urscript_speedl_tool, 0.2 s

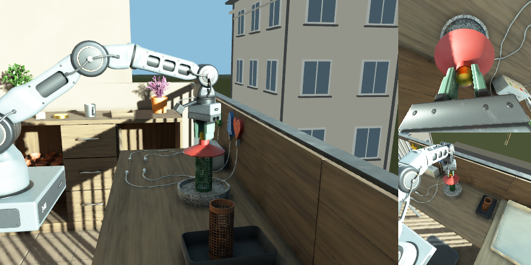R 17 239 1057, 0 100 0, -76 0 65, 28. Camera 456, 0 22 98, 100 -1 0

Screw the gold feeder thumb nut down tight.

speedl(in_tool([-0.002, 0.000, 0.002, 0.00, 0.00, 1.07]), a=5)
rq_move(254)
